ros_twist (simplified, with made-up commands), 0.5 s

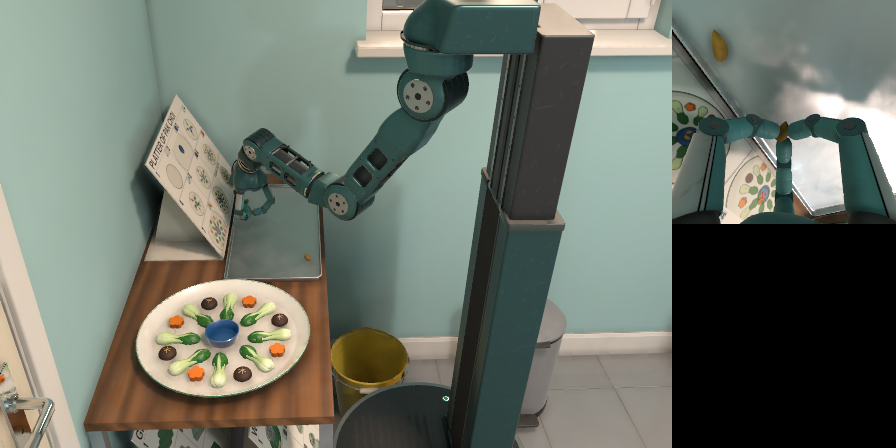R 469 -326 26, 0 0 -100, -59 81 0, 11, tips 0 -15 136, 11 7 136, -11 6 137. Base. Camera 300 1148 935, -3 -84 -54, -100 3 1

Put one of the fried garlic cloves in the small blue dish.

twist: {linear: {x: 0.001, y: -0.001, z: 0.064}, angular: {x: 0.00, y: 0.00, z: 0.00}}
gripper: {position: 0.000}
thumb: {thumb_x: 0.000, thumb_y: 0.000, thumb_z: 0.000}
index: {index_x: 0.000, index_y: 0.000, index_z: 0.000}
middle: {middle_x: 0.000, middle_y: 0.000, middle_z: 0.000}
cmd_vel: {linear: {x: 0.000, y: 0.000}, angular: {z: 0.000}}
